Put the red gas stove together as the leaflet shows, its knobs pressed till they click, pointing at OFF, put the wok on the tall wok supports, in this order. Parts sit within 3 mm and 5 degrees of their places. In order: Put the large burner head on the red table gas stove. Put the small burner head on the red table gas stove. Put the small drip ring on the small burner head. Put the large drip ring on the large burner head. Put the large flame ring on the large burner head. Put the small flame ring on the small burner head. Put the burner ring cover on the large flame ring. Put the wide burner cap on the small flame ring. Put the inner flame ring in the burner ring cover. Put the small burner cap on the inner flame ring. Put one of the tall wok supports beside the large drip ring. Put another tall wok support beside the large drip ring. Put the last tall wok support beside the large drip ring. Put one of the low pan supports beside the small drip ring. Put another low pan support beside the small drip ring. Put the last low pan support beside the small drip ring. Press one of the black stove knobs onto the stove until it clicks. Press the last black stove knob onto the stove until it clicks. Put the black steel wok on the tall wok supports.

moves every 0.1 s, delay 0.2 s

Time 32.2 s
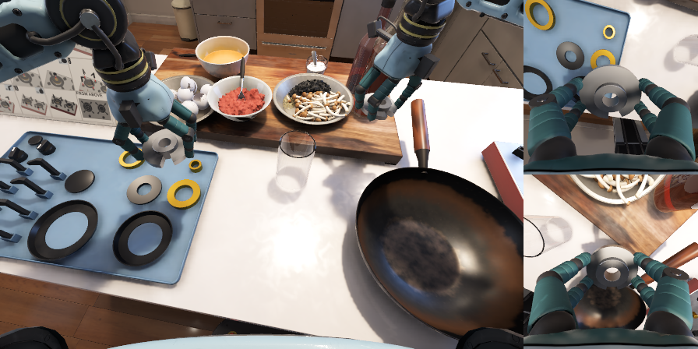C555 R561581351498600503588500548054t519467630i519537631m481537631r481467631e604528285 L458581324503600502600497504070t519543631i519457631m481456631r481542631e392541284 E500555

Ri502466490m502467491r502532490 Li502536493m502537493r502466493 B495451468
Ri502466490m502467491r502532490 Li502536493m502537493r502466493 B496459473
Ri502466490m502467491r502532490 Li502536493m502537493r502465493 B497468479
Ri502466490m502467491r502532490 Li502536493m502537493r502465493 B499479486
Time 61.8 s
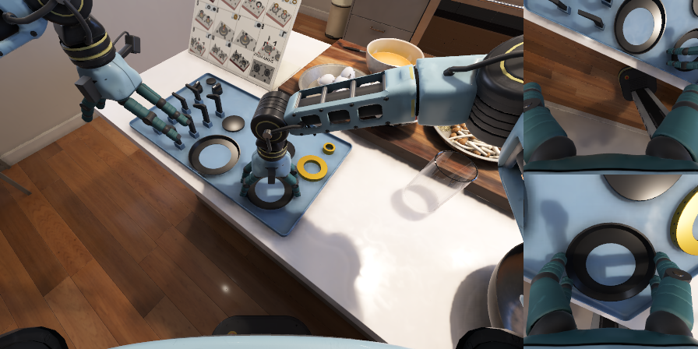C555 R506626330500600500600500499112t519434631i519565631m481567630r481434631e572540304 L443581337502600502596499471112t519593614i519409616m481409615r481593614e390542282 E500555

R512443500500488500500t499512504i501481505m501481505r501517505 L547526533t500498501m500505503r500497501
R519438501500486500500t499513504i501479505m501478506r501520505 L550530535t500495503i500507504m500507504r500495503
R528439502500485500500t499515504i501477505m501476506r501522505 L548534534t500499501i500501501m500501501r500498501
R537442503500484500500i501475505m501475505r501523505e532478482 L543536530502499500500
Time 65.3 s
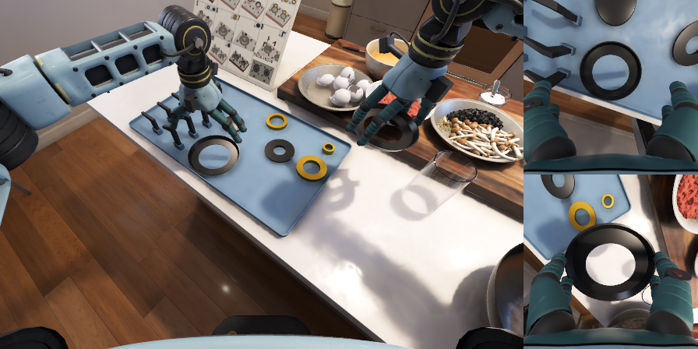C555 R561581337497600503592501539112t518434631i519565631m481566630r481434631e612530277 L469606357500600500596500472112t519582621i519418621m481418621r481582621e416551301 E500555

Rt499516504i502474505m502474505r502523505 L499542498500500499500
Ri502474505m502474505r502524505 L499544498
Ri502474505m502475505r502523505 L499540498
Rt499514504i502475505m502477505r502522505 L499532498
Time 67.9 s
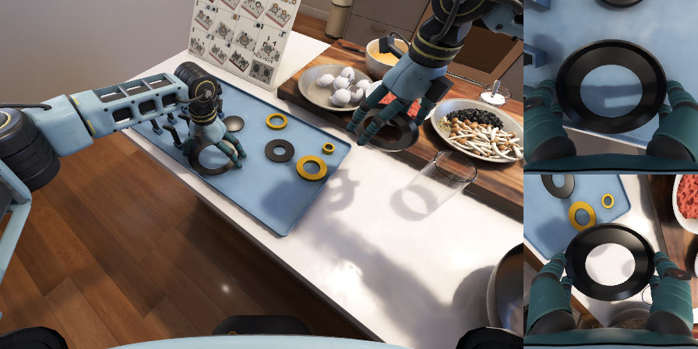C555 R561581337497600503592501539112t518434631i519564631m481566631r481434631e612530277 L469628357500600500596500472112t519577624i519422623m481423624r481578624e417560301 E500555

Ri502478505m502478505r502520505 Lt500482506i500527508m500529509r500471509
Ri502478505m502478505r502520505 Lt500478507i500533509m500535509r500465510
Ri502478505m502478505r502520505 Lt500481507i500529509m500532509r500469509
Ri502478505m502478505r502520505 Lt500475507i500539508m500542508r500459508
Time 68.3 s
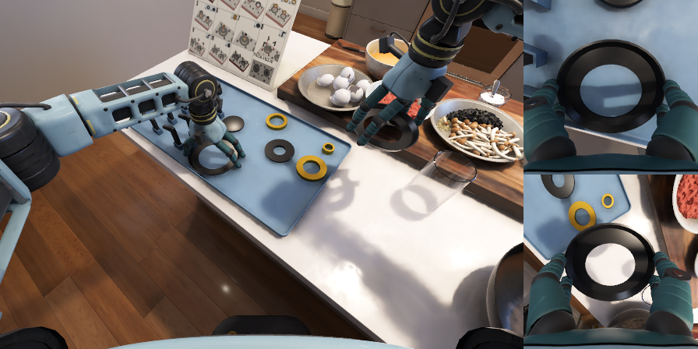C555 R561581337497600503592501539112t518434631i519564631m481566631r481434631e612530277 L469628357501600500596499472112t519574626i519426626m481426626r481574626e417560301 E500555

Ri502478505m502478505r502520505 Lt500473507i500542508m500545508r500456508
Ri502478505m502478505r502520505
Ri502478505m502478505r502520505 Lt499472508i500545508m500548508r500454508
Ri502478505m502478505r502520505 Lt499470508i500549507m500552507r500451507
Ri502478505m502478505r502520505 L499496499t499468508i500551507m500553507r500449507
Ri502478505m502478505r502520505 L499488499500498500500i500550507
Ri502478505m502478505r502520505 L499475499500495500500r500450507
Ri502478505m502478505r502520505 L500461498501491500500t499469508
Ri502478505m502478505r502520505 L501450497501487500500
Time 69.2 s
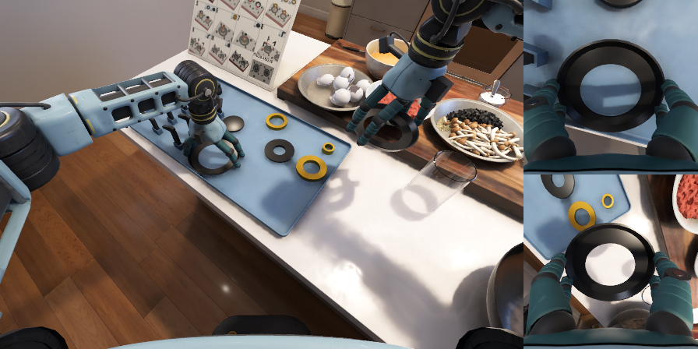C555 R561581337497600503592501539112t518434631i519564631m481566631r481434631e612530277 L469627357500600500596499472112t519573626i519427626m481427626r481573626e417560301 E500555

Ri502478505m502478505r502520505 L502442496500484500500
Ri502478505m502478505r502520505 L504438495499483500500
Ri502478505m502478505r502520505 L507436493499482501500
Ri502478505m502478505r502520505 L511437490500481501500e506470501
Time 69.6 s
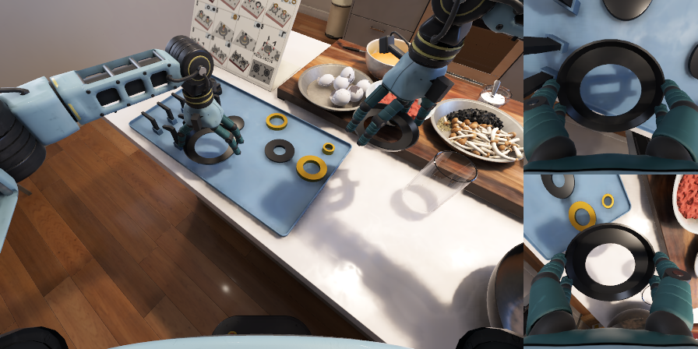C555 R561581337497600503592501539112t518434631i519564631m481566631r481434631e612530277 L469611357501600501599499487112t519573626i519427626m481427626r481573626e415552301 E500555

Ri502478505m502478505r502520505 L515438486500481501500i500549507m500552507r500451507
Ri502478505m502478505r502520505 L520445482500484500500
Ri502478505m502478505r502520505 L524455478501488498500
Ri502478505m502478505r502520505 L525468477501493497500
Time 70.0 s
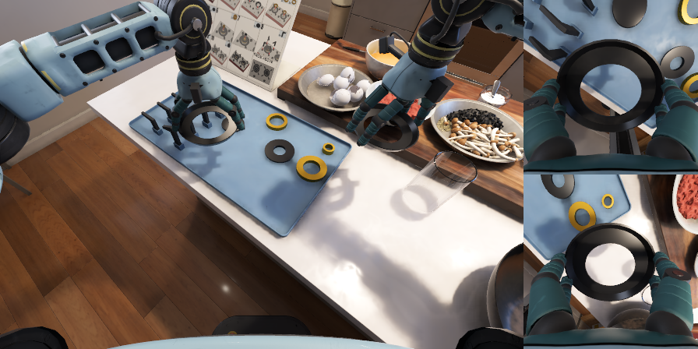C555 R561581337497600503592501539112t518434631i519564631m481566631r481434631e612530277 L472594354500600501600500505112t519573626i519427626m481427626r481573626e416545301 E500555

Ri502478505m502478505r502520505 L523481479
Ri502478505m502478505r502520505 L517490484500499498500
Ri502478505m502478505r502520505 L509496490
Ri502478505m502478505r502520505
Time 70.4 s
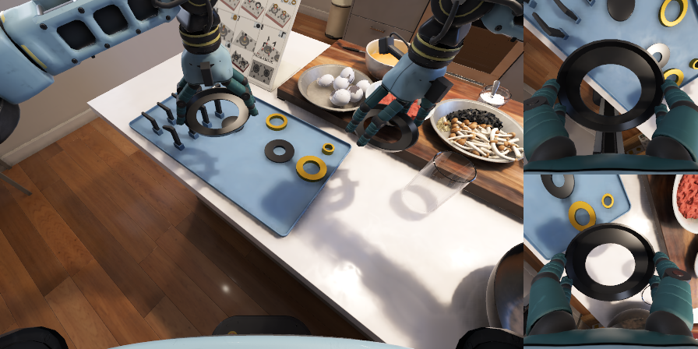C555 R561581337497600503592501539112t518434631i519564631m481566631r481434631e612530277 L479582348502600502599498515112t519573626i519427626m481427626r481573626e418540301 E500555

Ri502478505m502478505r502520505
Ri502478505m502478505r502520505
Ri502478505m502478505r502520505
Ri502478505m502478505r502520505
Ri502478505m502478505r502520505 B500496496
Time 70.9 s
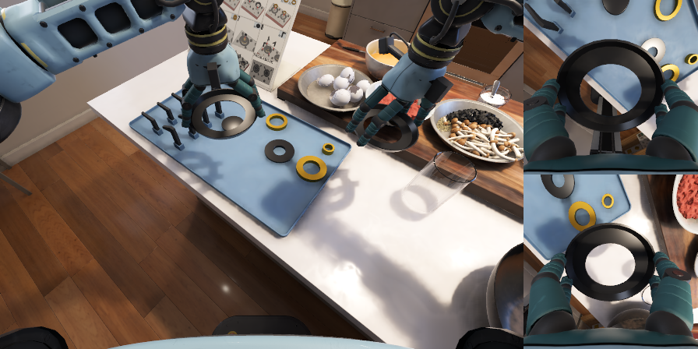C555 R561581337497600503592501539112t518434631i519564631m481566631r481434631e612530277 L482581346503600502599497516112t519573626i519427626m481427626r481573626e418540301 E500555

Ri502478505m502478505r502520505 B501490489
Ri502478505m502478505r502520505 Li501549507m501552507r501452507 B502483480
Ri502478505m502478505r502520505 B502475471
Ri502478505m502478505r502520505 B502468463
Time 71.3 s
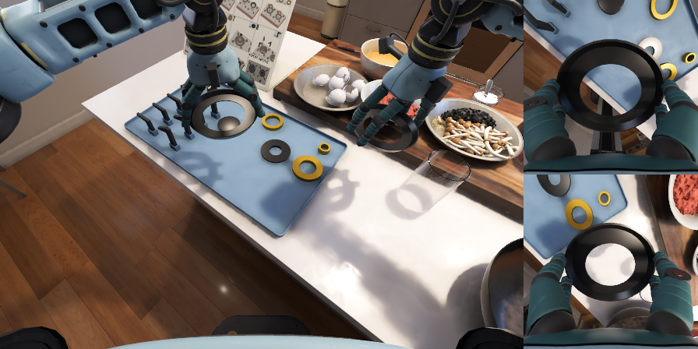C555 R561581337498600503592501539112t518434631i519564631m481566631r481434631e612530278 L482581346503600502599497516112t519573626i519427626m481427626r481573626e419540301 E500555

Ri502478505m502478505r502520505 B502461456
Ri502478505m502478505r502520505 B502456449
Ri502478505m502478505r502520505 B502450442
Ri502478505m502478505r502520505 B502445436
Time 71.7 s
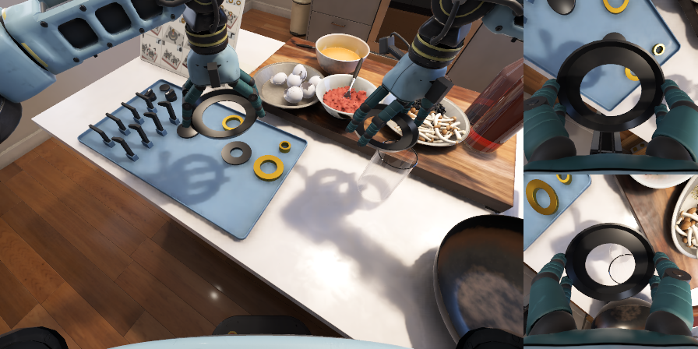C555 R561581337498600503592501539112t518434631i519564631m481566631r481434631e613530277 L482581345503600502599497516112t519573626i519427626m481427626r481573626e419540301 E500555

Ri502478505m502478505r502520505 B502441432
Ri502478505m502478505r502520505 B502438428
Ri502478505m502478505r502520505 B502435425
Ri502478505m502478505r502520505 B502433422
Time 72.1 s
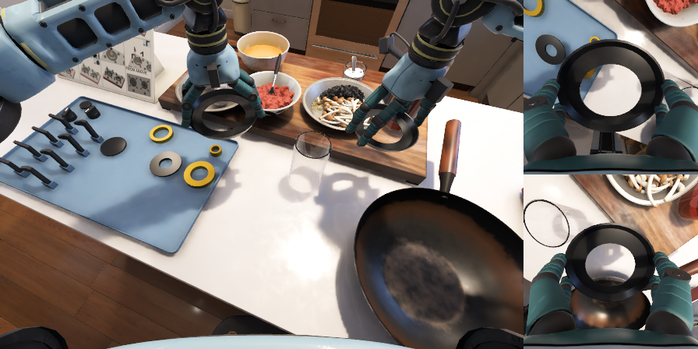C555 R561581337497600503592501539112t518434631i519564631m481566631r481434631e612530276 L482581345503600502599497516112t519573626i519427626m481427626r481573626e419540301 E500555

Ri502478505m502478505r502520505 B502432421
Ri502478505m502478505r502520505 L500498497501500500500 B502432421
Ri502478505m502478505r502520505 Lt499469507i501550506m501553506r501453507 B502432422
Ri502478505m502478505r502520505 Li501550506m501553506r501453507 B502434423
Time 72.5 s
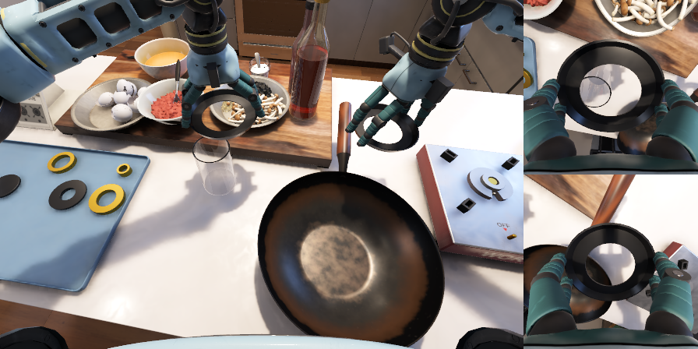C555 R561581337497600503592501539112t518434631i519564631m481566631r481434631e607530279 L482581345503600502599497516112t519573626i519427626m481427626r481573626e412540298 E500555

Ri502478505m502478505r502520505 L499499498i501550506m501553506r501452507 B502436426
Ri502478505m502478505r502520505 Lt499468507i501551506m501554506r501451507 B502439430
Ri502478505m502478505r502520505 Lt499467508i501553506m501556506r501449507 B502443434
Ri502478505m502478505r502520505 Lt499466507i501554505m501557505r501448506 B502448439
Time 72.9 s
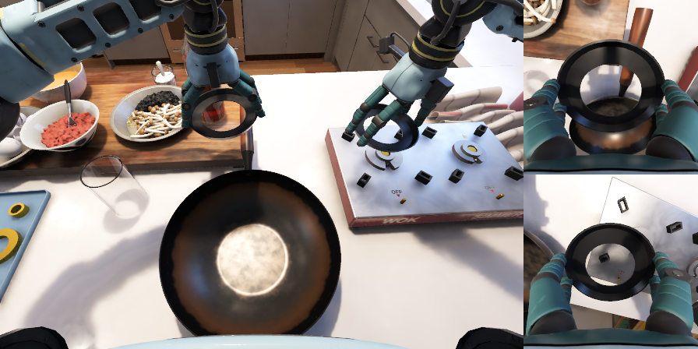C555 R561581337497600503592501539112t518434631i519564631m481566631r481434631e607530279 L482581345502600502599497516112t519573626i519427626m481427626r481574626e412540298 E500555

Ri502478505m502478505r502520505 Li501555505m501558505r501447506 B502453445
Ri502478505m502478505r502520505 Li501554505m501558505r501447506 B502458452
Ri502478505m502478505r502520505 Lt499465507i501555505m501558505r501447506 B502465460
Ri502478505m502478505r502520505 Lt499464508i501556505m501559505r501446506 B502472468
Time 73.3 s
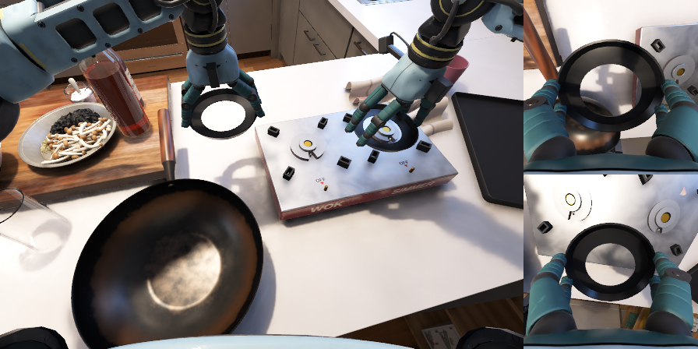C555 R560581337497600503592501539112t518434631i519564631m481566631r481434631e608530279 L482581345502600502599497516112t519573626i519427626m481427626r481573626e414540299 E500555

Ri502478505m502478505r502520505 Li501557505m501560505r501445506 B501479475
Ri502478505m502478505r502520505 Li501557505m501560505r501445506 B501486483
Ri502478505m502478505r502520505 Li501557505m501560505r501446506 B501493492
Ri502478505m502478505r502520505 Li501556505m501559505r501446506
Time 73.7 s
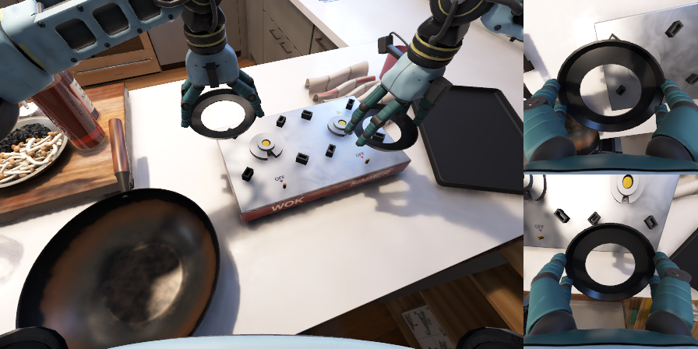C555 R560581337497600503592501539112t518434631i519564631m481566631r481434631e610530278 L481581346502600502599497516112t519573626i519427626m481427626r481573626e416540301 E500555

Rt498513504i502478505m502478505r502520505 Li501556505m501559505r501446506
Ri502478505m502478505r502519505 Li501556505m501559505r501447506
Ri502477505m502478505r502520505 Lt499465508i501556505m501559505r501447506
Ri502477505m502478505r502520505 Li502556505m502559505r502447506
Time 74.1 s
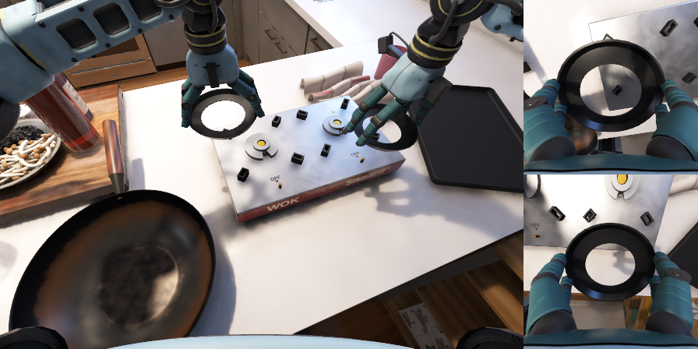C555 R560581337497600503592501539112t518433631i519564631m481566631r481434631e612530277 L482581346503600502599497516112t519573626i519427626m481427626r481573626e418540301 E500555

Ri502477505m502478505r502520505 Li502556505m502559505r502447506
Ri502477505m502478505r502520505 Li502555505m502558504r502447506
Ri502477505m502478505r502520505 Li502555505m502558504r502447506
Ri502477505m502478505r502520505 Li502555505m502558504r502447506
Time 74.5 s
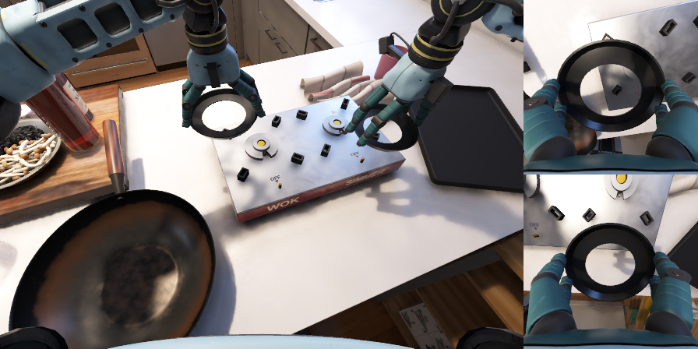C555 R561581337497600503592501539112t518433631i519564631m481566631r481434631e612530277 L482581346503600502599497516112t519573626i519427626m481427626r481573626e418540301 E500555

Ri502477505m502478505r502520505 Li502556505m502559505r502447506
Ri502477505m502478505r502520505 Li502556505m502559505r502447506
Ri502477505m502478505r502520505 Li502556505m502559505r502447506
Ri502477505m502478505r502520505 Li502556505m502559504r502447506
Ri502477505m502478505r502520505 L502501500i502555505m502558504r502447506
Ri502477505m502478505r502520505 L508506503499500502500i502555505m502558504r502447506
Ri502477505m502478505r502520505 L516514506498500503500i502556505m502558504r502447506
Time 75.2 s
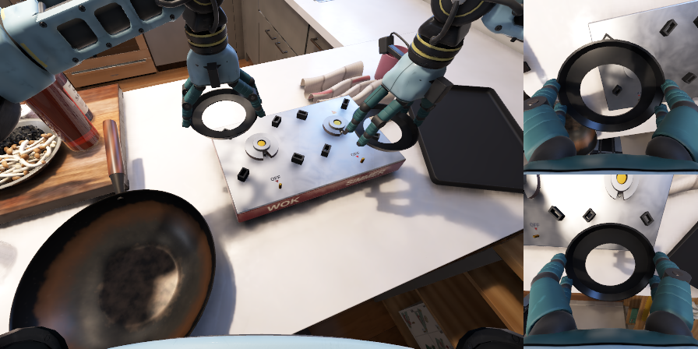C555 R561581337497600503592501539112t518433631i519564631m481566631r481434631e612530277 L482581346503600502599497516112t519573626i519427626m481427626r481573626e418540301 E500555

Ri502477505m502478505r502520505 L526523510i502556505m502559504r502447506
Ri502477505m502478505r502520505 L533531514t498464507i502556505m502559504r502447506
Ri502477505m502478505r502520505 L538538516500499500500i502556505m502559504r502447506
Ri502477505m502478505r502520505 L537543515500498499500i502556505m502559505r502447506
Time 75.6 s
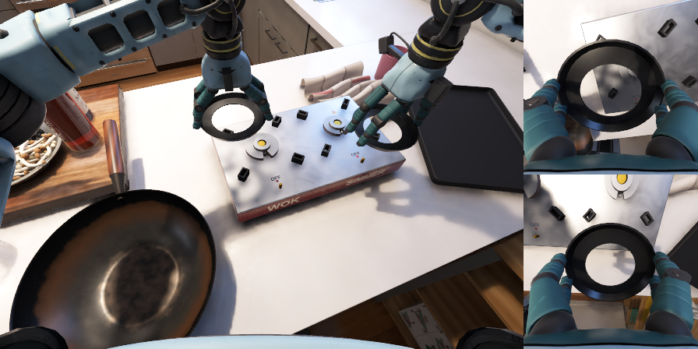C555 R561581337497600503592501539112t518433631i519564631m481566631r481434631e612530277 L488586348500600500599500516112t519573626i519427626m481427626r481573626e424541303 E500555

Rt499513504i502477505m502478505r502520505 L532545513500497499500i502557505m502560505r502446506
Ri502477505m502478505r502520505 L524542510t499463508i502557505m502560505r502446506
Ri502477505m502478505r502520505 L515536506i502557505m502560505r502446506
Ri502477505m502478505r502520505 L508527503i502557505m502560505r502446506
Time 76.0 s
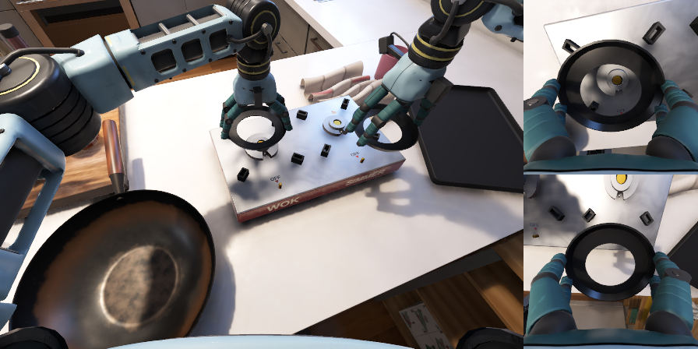C555 R561581337497600503592501539112t518433631i519564631m481566631r481434631e612530277 L499599353500600499598500518112t518573626i519427626m481427626r481573626e437546306 E500555

Ri502477505m502478505r502520505 L503516500i502556505m502559504r502447506
Ri502477505m502478505r502520505 Lt499464507i502556505m502559504r502447506
Ri502477505m502478505r502520505 Li502556505m502559504r502448506
Ri502477505m502478505r502520505 Li502556505m502559504r502447506
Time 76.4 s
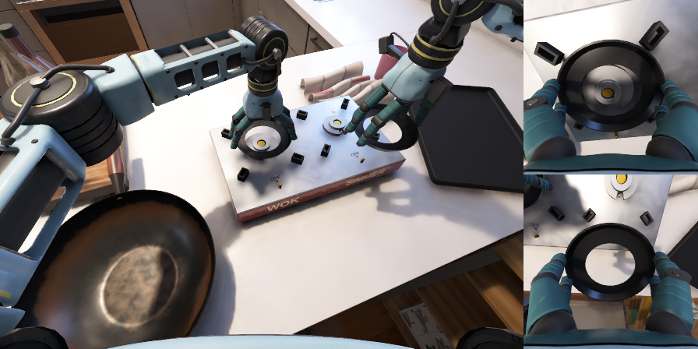C555 R561581337497600503592501539112t518433631i519564631m481566631r481434631e612530277 L502608355500600499598500519112t519573626i519427626m481427626r481573626e442551306 E500555

Ri502477505m502478505r502520505 Lt499463508i502557505m502560505r502447506
Ri502477505m502478505r502520505 Li502557505m502560505r502447506
Ri502477505m502478505r502520505 Li502557505m502560504r502447506
Ri502477505m502478505r502520505 Li502556505m502559504r502447506
Ri502477505m502478505r502520505 Li502556505m502559504r502447506
Ri502477505m502478505r502520505 Li502556505m502559504r502448506
Ri502477505m502478505r502520505 Li502556505m502559504r502448506
Ri502477505m502478505r502520505 Li502556505m502559504r502448506
Ri502477505m502478505r502520505 Li502556505m502559504r502448506
Ri502477505m502478505r502520505 Li502556505m502559504r502448506
Ri502477505m502478505r502520505 L498500498i502556505m502559504r502448506
Ri502477505m502478505r502520505 L497501496i502556505m502559504r502448506
Ri502477505m502478505r502520505 L496503495500499499500i502556505m502559504r502448506
Ri502477505m502478505r502520505 L495504494i502556505m502559504r502448506
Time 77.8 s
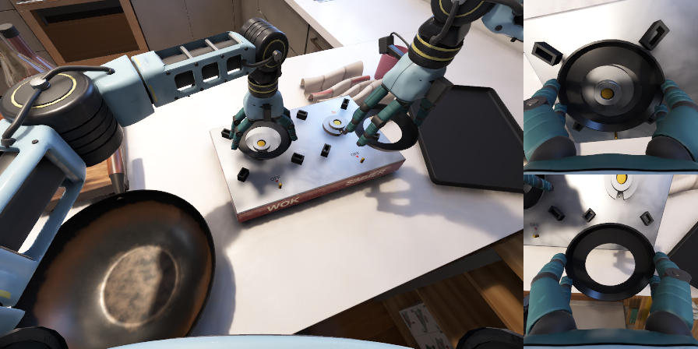C555 R561581337497600503592501539112t518433631i519564631m481566631r481434631e612530277 L502608355501600499598500518112t519573626i519427626m481427626r481573626e442551306 E500555

Ri502477505m502478505r502520505 L495505495i502556505m502559504r502448506
Ri502477505m502478505r502520505 L497505497i502556505m502559504r502448506
Ri502477505m502478505r502520505 L498506498i502556505m502559504r502448506
Ri502477505m502478505r502520505 L499506499i502556505m502559504r502448506
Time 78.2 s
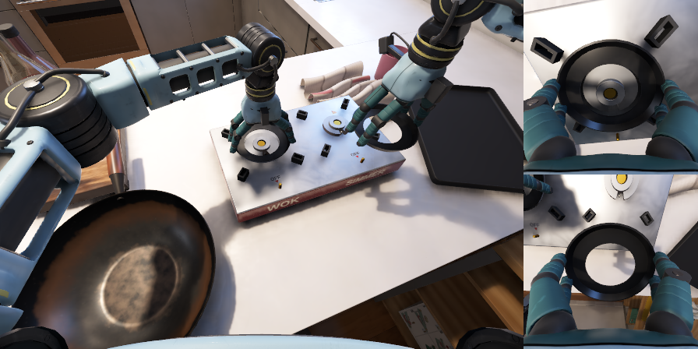C555 R561581337497600503592501539112t518433631i519564631m481566631r481434631e612530277 L501610353501600500598499519112t519573626i519427626m481427626r481573626e440552306 E500555

Ri502477505m502478505r502520505 L499507499i502556505m502559504r502448506
Ri502477505m502478505r502520505 L499507499i502556505m502559504r502448506
Ri502477505m502478505r502520505 L499507498i502556505m502559504r502448506
Ri502477505m502478505r502520505 L499506498i502556505m502559504r502448506
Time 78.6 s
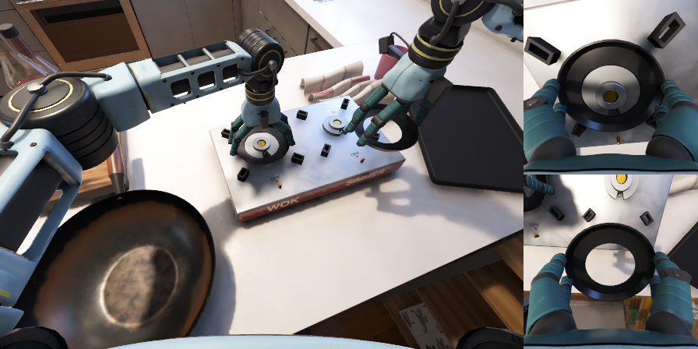C555 R561581337497600503592501539112t518433631i519564631m481566631r481434631e612530277 L501612353501600499598499519112t519573626i519427626m481427626r481573626e440553306 E500555

Ri502477505m502478505r502520505 L499505498i502556505m502559504r502448506
Ri502477505m502478505r502520505 L499504499i502556505m502559504r502448506
Ri502477505m502478505r502520505 Li502556505m502559504r502448506
Ri502477505m502478505r502520505 Li502556505m502559504r502449506
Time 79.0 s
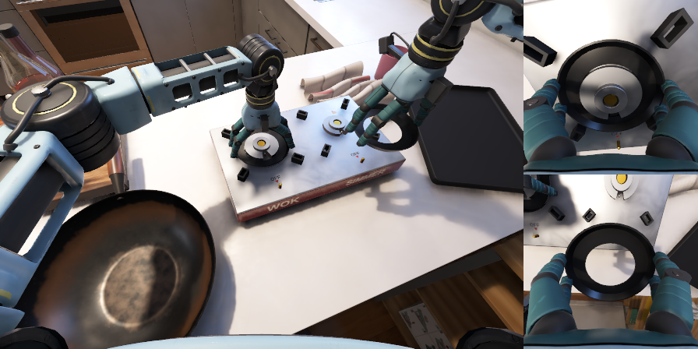C555 R561581337497600503592501539112t518433631i519564631m481566631r481434631e612530277 L501614353501600499598499519112t519573626i519427626m481427626r481573626e440554306 E500555

Ri502477505m502478505r502520505 Li502556505m502559504r502449506
Ri502477505m502478505r502520505 Li502556505m502559504r502449506
Ri502477505m502478505r502520505 Li502556505m502559504r502448506
Ri502477505m502478505r502520505 Li502556505m502559504r502448506
R498500502i502477505m502478505r502520505 Lt499478507i501534508m501536508r501469508
R496504509499500499500i502477505m502478505r502520505 L498500498t500496501i500505502m500506502r500495502
R493509519498501498500i502477505m502478505r502520505 Lt500502499i500498499m500498499r500502499
R490514530i502477505m502478505r502520505 L498500499t500502499i500498499m500498499r500502499
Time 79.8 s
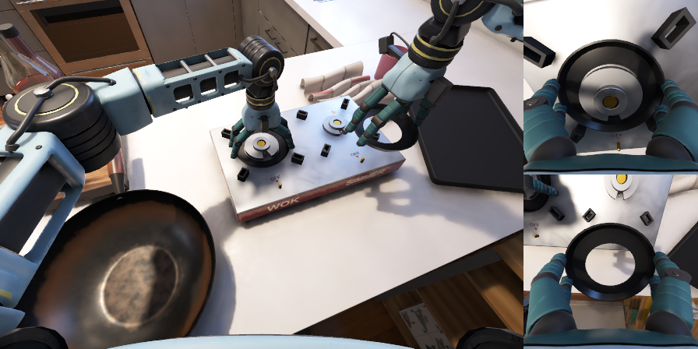C555 R561581338497600503592501539112t518433631i519564631m481566631r481434631e611530278 L501615354501600499598499519112t519573626i519427626m481427626r481574626e440554306 E500555

R488519539499502498500i502477505m502478505r502520505 L499499499i500499499m500499499r500501499
R486524546500505499500i502477505m502478505r502520505
R485528550500509499500i502477505m502478505r502520505 L499494499
R485532551500513500500i502477505m502478505r502520505 L499484499
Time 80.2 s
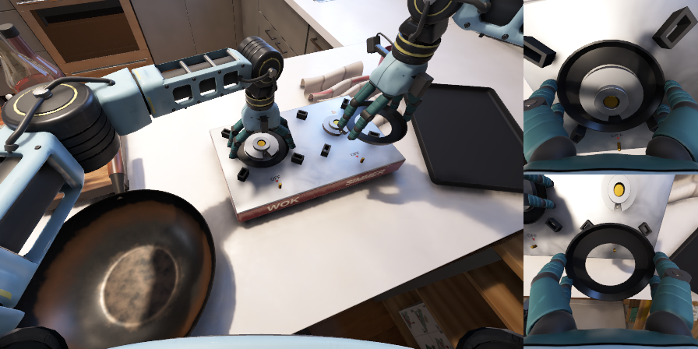C555 R558585346499600501592501538112t518433631i519564631m481566631r481434631e606531284 L501615353501600499598499519112t519576624i519424625m481424625r481576624e440554306 E500555

R486534548501516500500i502477505m502478505r502520505 L498471498500499500500t500499500
R487536542501517499500i502477505m502478505r502520505 L495457496500497500500t500501499i500498499m500497498r500502498
R490534532502516499500i502477505m502478505r502519505 L490446493500493500500t500503498i500497498m500496498r500503498
R493530521502512499500i502477505m502478506r502519505 L480442488499491500500t500504498i500496498r500504498
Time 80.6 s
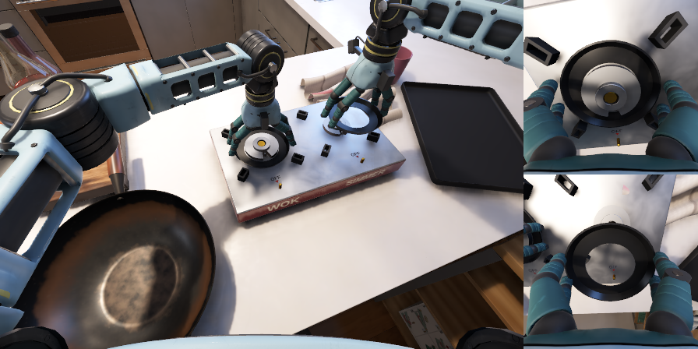C555 R554595362499600499596501527112t518433631i519564631m481566631r481434631e593535295 L501611353501600499598499519112t519576624i519424624m481424624r481576624e439553306 E500555

R495523511502508500500i502477505m502478505r502520505 L469444481499489500500t500504499
R497514505501504500500i502477505m502477505r502520505 L457453474499488500500
Ri502476505m502477505r502520505 L447464469499488501500
Ri502476505m502477505r502520505 L440477466499488501500
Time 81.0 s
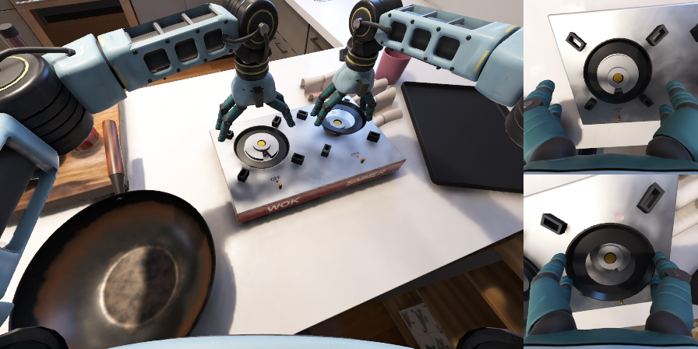C555 R552605370500600499599500512112t518433631i519564631m481566631r481434631e583541301 L496594351502600500596498528112t519579622i519421622m481421623r481580622e433545305 E500555

Ri502476505m502477505r502520505 L436486464499488501500i500499500
Ri502476505m502477505r502520505 L435493463499488501500
R500499498501500500500i502476505m502477505r502520505 L434497462499488501500
Ri502476505m502477505r502520505 L435499462498487500500m500499499
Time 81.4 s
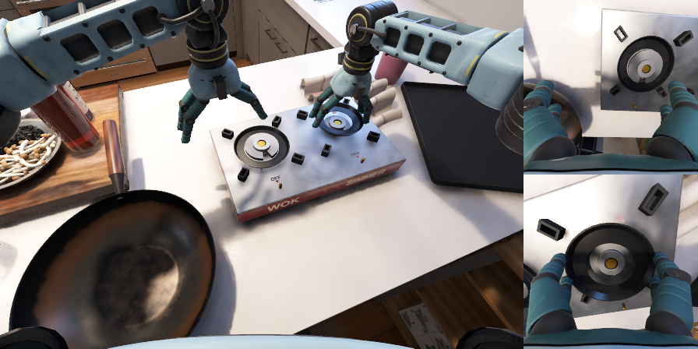C555 R552607371500600499599500511112t518433631i519564631m481566631r481434631e582542301 L479585341502600501592498540112t519580622i519420622m481420622r481580622e414542300 E500555

Ri502476505m502477505r502520505 L435500462498487500500t500500499
Ri502476505m502477505r502520505 L435500462498487501500
Ri502476505m502477505r502520505 L435500462499488501500
Ri502476505m502477505r502520505 L435500462499488501500
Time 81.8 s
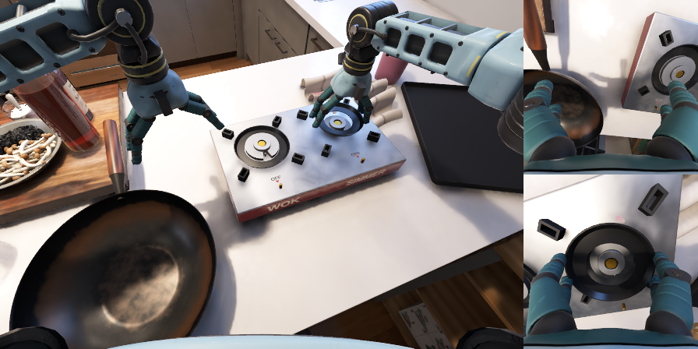C555 R552607371500600500599500511112t518433631i519564631m481566631r481434631e583542301 L459584330502600501585498552112t519580622i519419622m481420622r481580622e395543287 E500555

Ri502476505m502477505r502520505 L435500462499488501500
Ri502476505m502477505r502520505 L435500462498488501500
Ri502476505m502477505r502520505 L435500462498488501500
Ri502476505m502477505r502520505 L436500462499487501500
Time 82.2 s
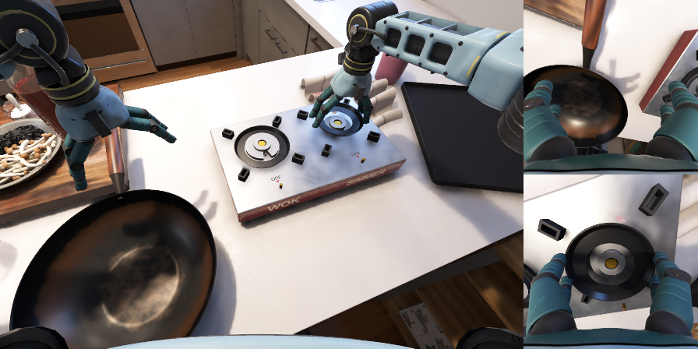C555 R552607371500600500599500511112t518433631i519564631m481566631r481434631e583542301 L435584317502600501577498564112t519580622i519419622m481419622r481580622e378546263 E500555

Ri502476505m502477505r502520505 L436500462499487501500
Ri502476505m502477505r502521505 L436500462499487501500
R501499499i502476505m502477505r502521505e498502501 L436500462499488501500e500510436
Ri502476505m502477505r502520505e496497501 L436500462499488501500e505511440
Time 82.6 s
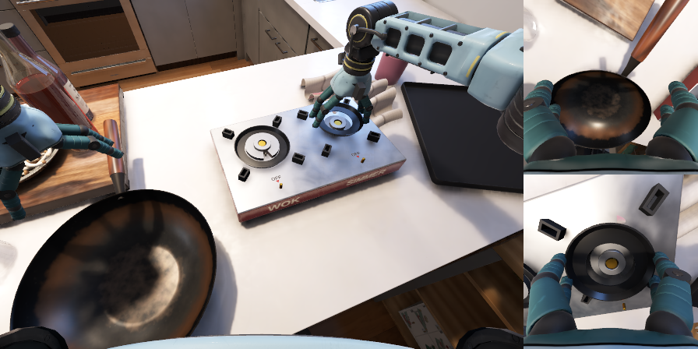C555 R552607372500600500599500511112t518433631i519564631m481566631r481434631e583542302 L418584307502600501568498573112t519580621i519419622m481419622r481580622e374548246 E500555

Ri502476505m502477505r502520505 L436500462499488501500e508510445
Ri502476505m502477505r502520505 L436501462499488501500e511501448
Ri502476505m502477505r502521505e498498500 L436501462499487501500e514490450
Ri502476505m502477505r502521505 L436500462499487501500e517478453
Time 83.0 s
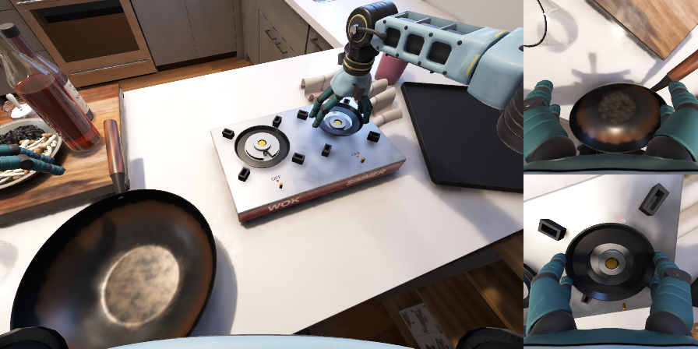C555 R552607372500600500599500511112t518433631i519564631m481566631r481434631e583542302 L397584296501600501558498581112t519580621i519419622m481419622r481580622e375551226 E500555

Ri502476505m502477505r502521505 L435499462499487501500e517475461
Ri502476505m502477505r502520505 L435498462499488502500
Ri502476505m502477505r502520505 L435498462500488502500
Ri502476505m502477505r502521505 L435498462500488502500
